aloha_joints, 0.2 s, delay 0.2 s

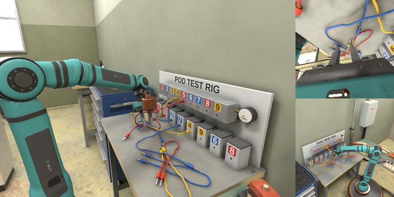R joints -7 -10 116 -26 90 123, 499 -45 108, -19 -46 -87, 92 -39 0, 30. Camera -61 -607 479, 68 68 -28, 70 -71 -2
[-0.119, -0.170, 2.025, -0.450, 1.564, 2.153, 0.27]

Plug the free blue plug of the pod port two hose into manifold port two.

[-0.070, -0.116, 2.124, -0.620, 1.378, 2.058, 0.27]
